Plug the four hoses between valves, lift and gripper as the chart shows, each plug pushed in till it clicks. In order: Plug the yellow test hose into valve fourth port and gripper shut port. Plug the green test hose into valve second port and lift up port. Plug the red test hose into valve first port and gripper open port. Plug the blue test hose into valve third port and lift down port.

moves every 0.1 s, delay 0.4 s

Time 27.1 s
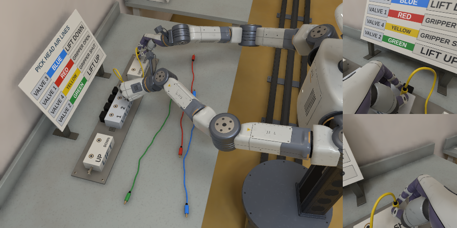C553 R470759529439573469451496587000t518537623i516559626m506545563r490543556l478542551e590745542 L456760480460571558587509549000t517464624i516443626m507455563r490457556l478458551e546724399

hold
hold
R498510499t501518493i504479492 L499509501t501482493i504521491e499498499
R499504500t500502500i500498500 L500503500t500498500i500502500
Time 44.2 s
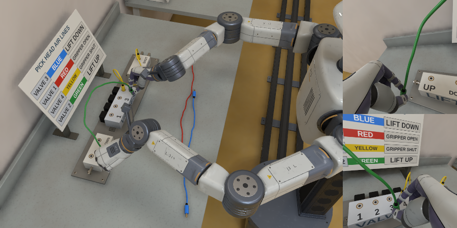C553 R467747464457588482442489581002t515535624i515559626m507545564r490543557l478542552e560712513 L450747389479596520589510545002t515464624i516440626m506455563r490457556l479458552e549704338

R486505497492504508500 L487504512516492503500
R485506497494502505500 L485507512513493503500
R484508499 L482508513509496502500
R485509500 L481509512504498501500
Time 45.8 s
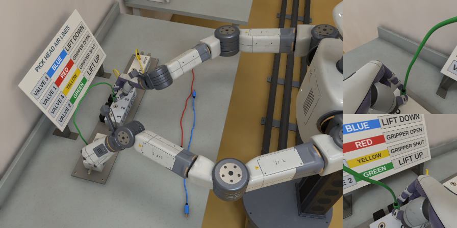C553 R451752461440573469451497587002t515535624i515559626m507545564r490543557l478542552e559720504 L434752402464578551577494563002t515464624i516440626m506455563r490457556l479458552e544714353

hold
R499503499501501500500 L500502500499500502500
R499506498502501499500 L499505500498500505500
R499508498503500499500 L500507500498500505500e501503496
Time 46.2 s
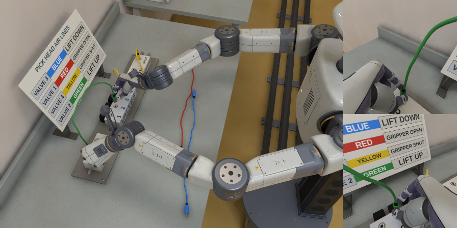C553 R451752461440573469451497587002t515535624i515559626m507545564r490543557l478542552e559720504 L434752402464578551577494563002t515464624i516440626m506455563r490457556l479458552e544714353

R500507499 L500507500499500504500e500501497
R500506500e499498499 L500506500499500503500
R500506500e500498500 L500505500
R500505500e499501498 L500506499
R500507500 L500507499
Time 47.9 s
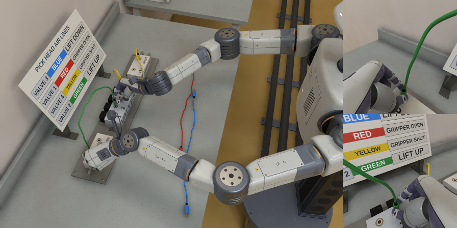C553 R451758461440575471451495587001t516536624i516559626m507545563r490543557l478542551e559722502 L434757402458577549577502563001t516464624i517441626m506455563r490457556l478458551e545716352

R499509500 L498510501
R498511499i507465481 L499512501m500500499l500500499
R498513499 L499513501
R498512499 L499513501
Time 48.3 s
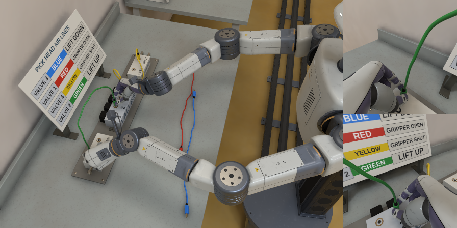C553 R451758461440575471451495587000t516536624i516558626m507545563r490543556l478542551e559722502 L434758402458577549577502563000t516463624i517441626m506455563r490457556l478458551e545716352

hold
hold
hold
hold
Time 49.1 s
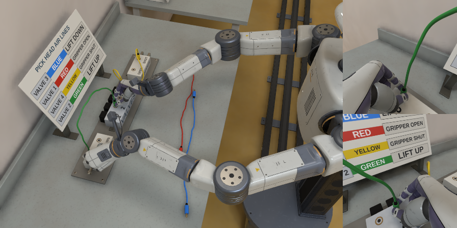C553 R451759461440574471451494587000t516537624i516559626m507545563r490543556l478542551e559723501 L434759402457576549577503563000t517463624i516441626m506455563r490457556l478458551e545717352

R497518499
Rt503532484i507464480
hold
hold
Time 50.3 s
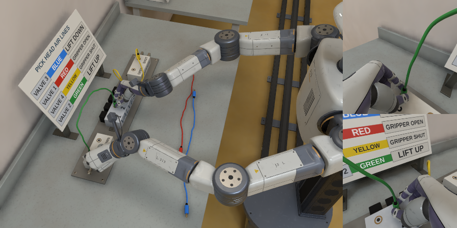C553 R451760461440575471451495587003t517535624i515561627m507545563r490543556l478542551e559724502 L434760402458577549577502563003t517465624i516439626m506455562r490457556l478458551e545718351

R532490522509496493500i499499500m499500506r500500503l500500503 L528490487491504497500i500502500m500499504r500501505
R530491524512494490500m500500502r500500502l500500503 L528492494485506495500m500499504r500501505l500500502
R529493525514492489500i500499500m500500502 L529493500483507494500m500500502r500500502l500500502
R528494526515492488500m500500502r500500502l500500502 L529493504482508495500m500500502r500500502
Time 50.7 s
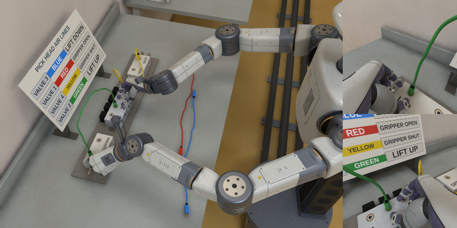C553 R459759465441576472451494587015t516526624i516569625m507543568r490541561l479539555e562722514 L441758396459578548578502563015t516474624i515431626m507457568r490458560l478461554e549716340

R528493527516492488500i500499500e511482525 L529494506482508495500m500500502l501500502
R528494527515492488500e511482523 L529495508482507494500e499484501
R527496527515492489500r500499501e512483522 L529497510482507494500m500500502e498484505
R527497528515492489500e506491512 L528497512482508494500e497485506
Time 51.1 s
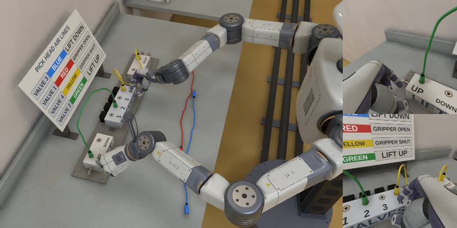C553 R470756474451585480444487582015t515526624i515568625m506543572r490541564l479539558e565719523 L451756393466587537582508557015t515474625i515432625m507456572r490460565l478461558e551712335

R527498528516492488500r500499501e513486520 L528498512482508494500
R526498528515492488500 L528498512482507494500e495488511
R526498529515493489500 L529500513482507494500e495487512
R526498528515493489500 L528498514483507495500
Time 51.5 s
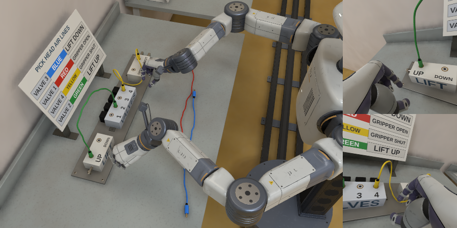C553 R483754486468595497432480570014t515526624i515568626m506543574r490541565l478539559e571711535 L465754396476596515589516544014t515474625i515433625m507456574r490460566l479461559e551705335

R527501528515493489500 L529501514482507495500
R526501528515492489500 L528501514482507495500
R525502528515492488500 L528502514482507494500
R526502529515493488500 L528502515482507494500
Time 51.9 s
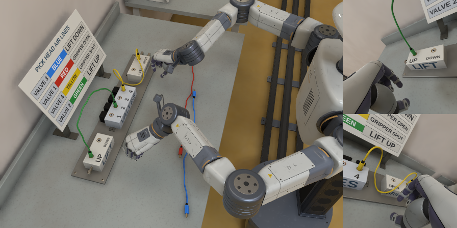C553 R493753497481597512423477559014t515526624i515568626m506543574r490540566l478539559e575706540 L475753399483598495593518532014t515474625i515433625m507456574r490460566l479461559e549701338

R526502528515493489500 L528503515482507494500
R526503528515493489500 L528504515483507495500e493492526
R526504528515492489500 L527505515483507495500e494491527
R526505528515492489500 L528506515482507494500
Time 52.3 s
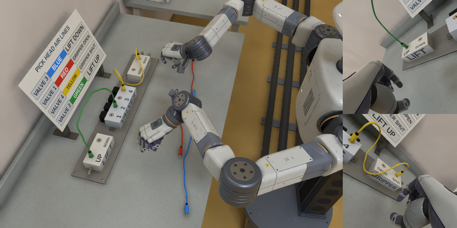C553 R504753509494595531413479546014t515526624i515568626m506543574r490540566l478539559e582704547 L486753404488595473597517518014t515474625i515433625m507456574r490460566l479461559e547698345

R526507528515493489500 L528507515482507494500
R525508528515493489500e518496512 L527508515482507495500e496491533
R524510526514493490500 L524510513484507495500e498488534
R521510523513494491500 L521510511486506496500e499491532
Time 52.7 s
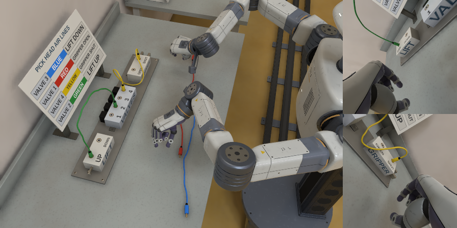C553 R515754521503586550407485532014t515526624i515568626m506543574r490540566l478539559e588701553 L498754409491587451599513505014t515474625i515433625m507456574r490460566l479461559e544695355

R516512517510495492500 L515511508489504496500e499500524
R510512511508496494500 L509511506491503497500e498506516
R505509506 L504508502495502498500e499505510
R501503502502499499500 L502504501498501499500e500501505
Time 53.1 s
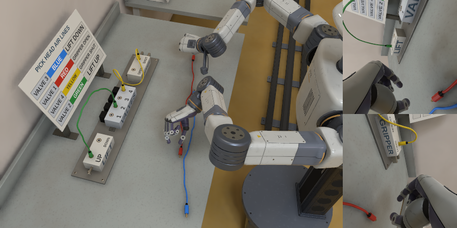C553 R525757533509573567402493520014t515526624i515568626m506543574r490540566l478539559e596700558 L508757414491573433600506492014t515474625i515433625m507456574r490460566l479461559e543692368

Le500501500
hold
R500500499
R500506500 L499505500t500496499i501503499m499500500r500500499
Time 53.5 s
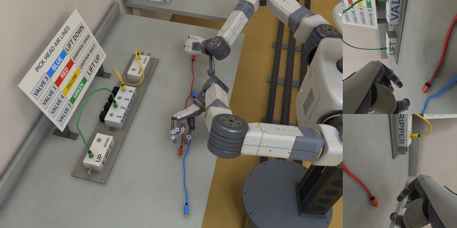C553 R530761539510564576401499514014t515526624i515568626m506543574r490540566l478539559e599701560 L513761416490564424599500487014t515474625i515433625m507456574r490460566l479461559e542692375

R500514500 L500513500t500491498i501508498m500500498r500500498l500500498
R500521501 L500521501t500497500i500502500m500500499r500500499l500500501
R500524501 L500524501t500495499i500504499m500500499r500500499l500500499
R500524501 L500524500t499504501i499497501m500500501r500500501l500500501
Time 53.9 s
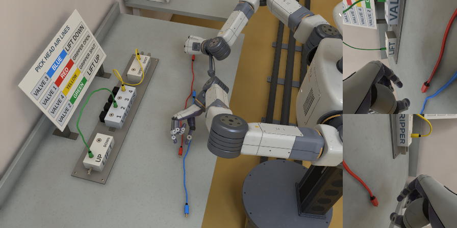C553 R530761539510564576401500514014t515526624i515568626m506543574r490540566l478539559e599701560 L513761416490564424599500487014t515474625i515433625m507456574r490460566l479461559e542693375

R500521500 L500521500
R500517500500501500500 L501517500
R500512499 L500513500t500502500e500504506
R500508499 L500508500e500502504
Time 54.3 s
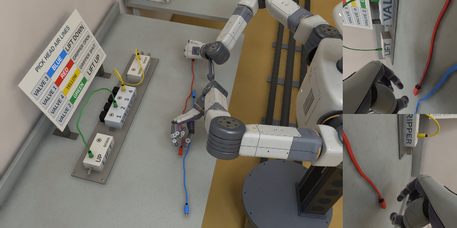C553 R530768539511564576401500514014t515526624i515568626m506543574r490540566l478539559e597705559 L513768417490564424599500487006t515468624i516437625m506456573r490460565l479461559e542697376

hold
R500501500 Lt503500500
hold
Lt504500500
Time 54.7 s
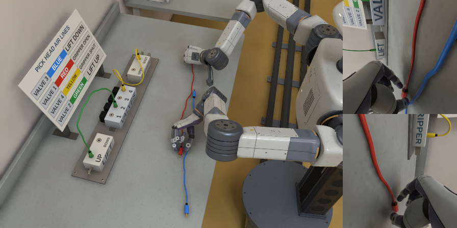C553 R530775539511564576401500515014t515526624i515568626m506543574r490540566l478539559e595708558 L513775417490564424599500487011t514472624i515435625m507456574r490460566l479461559e541702378

Rt500504500i500494500 Lt504496500i501505500
Lt503496500
Rt500504500i500494500 Li501505500
Rt501504500i501494500 Lt501497501i501506500
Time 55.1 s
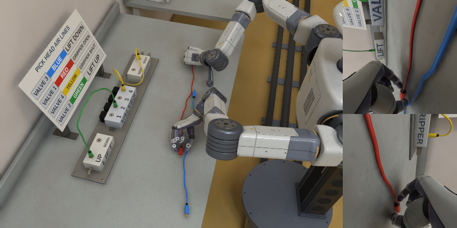C553 R530776539511564576401500515014t515526624i515568626m506543574r490540566l478539559e595708558 L513776417490564424599500487011t512472624i515435625m507456574r490460566l479461559e541702378

Ri501493499 Lt500497501i501506500
Rt500503500i501493499 Lt500496500i501507499
Rt500504500i501494500 Lt500494500i501509499
Rt501505499i501494498 Lt500495499i501508498
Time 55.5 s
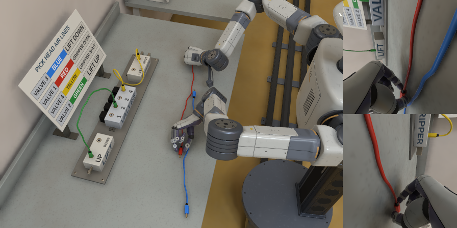C553 R530776539511564576401500515008t515530624i515563626m506543574r490540566l478539559e595708558 L513776417490564424599500487006t515468624i515438626m507456574r490460566l479461559e541702378

Rt501511496i502488495m500500497r500500497l501500498 Lt501489496i502513495m500500498r500500498l500500498
Rt502517494i503483493 Lt502483493i503519492m500500497r500500497l501500497
Rt501511496i502489496m500500497r500500497l501501497 Lt503482493i504520492m500500497r500500497
Rt501512496i502488495m500500497r500500497 Lm500500497r500500497l501499497
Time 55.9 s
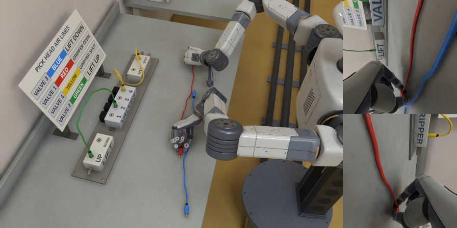C553 R530775539511564576401499515003t515532625i516558626m506543574r490540566l478539559e595708558 L513775417490564424599501487002t515466625i515441627m507456574r490460566l479461559e541702378

Rt501510497i502489496m500500497r500500497l500500498 Lt502483494m500500497r500500497
Rt501506499i501494498m500500497r500500497l500500498 Lm500500497r500500497l500500498
Rm500500497r500500497l500500498 Lm500500497r500500497l500500498
Rm500500497l500501498
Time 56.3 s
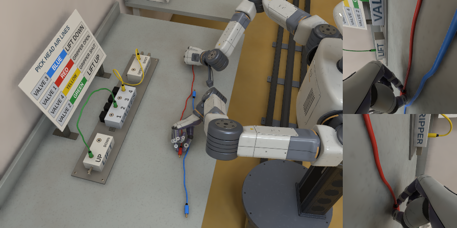C553 R530775539511564576401499515002t515533624i516557625m506543571r490540563l479540556e595708558 L513775417490564424599501487001t515464624i516441626m507456571r490460563l479461557e541702378

R499496500t501507498m500500497r500501498l500501498 L500500501m500500497r500499497l500499498
R498488500 L500492501
R497481499498501501500 L498484502502499500500t503483494m500500497l500499498
R496478498494503504500m500501499r499501499e505489503 L495478502506498501500t503486495i500518493m500499498r499499499e501493496
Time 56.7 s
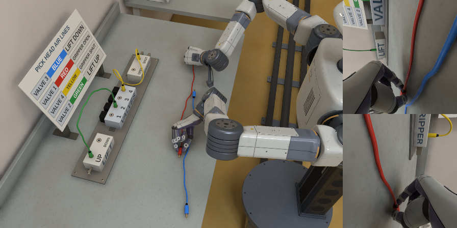C553 R530775539511564576401500515003t515533624i516557625m506544567r490540559l479540554e595708558 L513775416489564424599501487000t515464624i518441626m507456567r490460559l479460554e541701378

R493477497491506508500e505490503 L493477502510496501500t503491498i499513496l500499499e501488486
R490476496488508510500e504492503 L490476503514495502500t503492498i500511496r499498499e502485482
R487477495487509511500 L486476504517494502500i501510497
R485479494486509512500 L483478507518494503500r500499500
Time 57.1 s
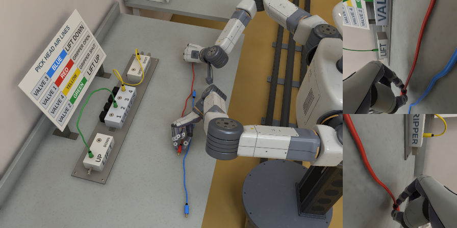C553 R530771538511566575401499516003t515533624i516557625m506544565r490541558l478541552e596707559 L512771417490566425599501488000t515464624i519442626m507456564r491459557l478459551e541700378

R483480493486510512500 L481479508518494503500t501490497l500500501
R481482492486510512500 L480481508518494503500
R480484491486510512500 L478483508518494503500
R480486491486509512500 L477485509518494503500
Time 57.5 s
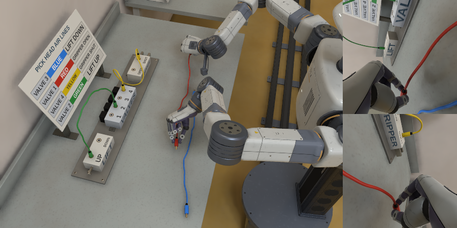C553 R525762536509578562404489527003t515533624i516557625m507545564r490542557l478541552e598703560 L508762419493579439600505496002t516466625i516442626m507455563r490457556l478458551e542695371

R479487491485509512500 L477487509518493503500
R479488491485509512500 L477488510518493503500
R478489490486509512500e493499495 L476490510518494503500e501502492
R478491490486509512500e492500495 L476491509518494503500
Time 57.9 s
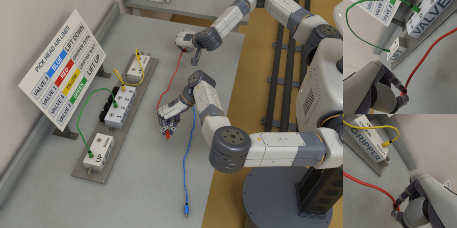C553 R517755532502590544412481543003t515533624i516557625m507545564r490542557l478541552e597703559 L500755423494591460599509506002t516466625i516442626m507455563r490457556l478458552e543694365

R478492491486510512500e491501494 L476492509518494503500
R478494491486509512500 L476493510518494503500t500491497i502510497
R478495491486509512500 L475495510518494504500
R477495490486509513500 L475496510518493504500m500500501
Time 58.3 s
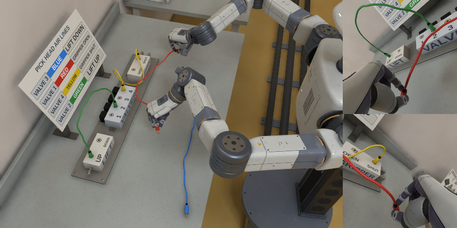C553 R508751528491596526422477558003t515533624i516557625m507545564r490542557l478541552e595703558 L490751428493598483598510517002t516466625i516442626m507455563r490457556l478458552e543695362

R477496490486510512500 L476497510518493503500t500489497i502512496l501500500
R477497491485510512500 L475497510518494503500t500491498i501510497m499500500
R477498491486509512500 L475498510518494503500t500489497i501512496m500500499
R477499492486509512500 L475500510518493503500t501487496i502514495
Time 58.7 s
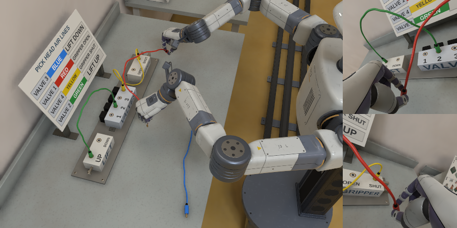C553 R499748523477597509434478572003t515533624i516557625m507545564r490542557l478541552e591704555 L480748433489599506596508528002t516466624i516442626m507455563r490457556l478458552e543698360

R477500491486509512500e491508492 L475501510519493503500t501486495i503515494
R477501492486510512500e490507491 L475502510518494504500t500487496i502513495l500500499
R477503492486510512500e491510491 L476503510518494504500t501486495i502515495
R477504493486509512500e490512490 L476504510517494503500t501484495i502516494
